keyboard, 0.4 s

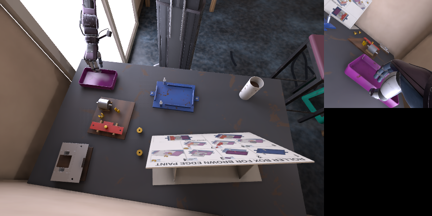R -319 654 522, 6 97 -22, -14 -21 -97, 24, tips 13 21 105, 20 58 105, 5 57 105, -8 34 55, -18 33 50. Base. Camera 694, -1 91 42, 100 1 0

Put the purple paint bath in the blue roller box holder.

> d1 f10 x1
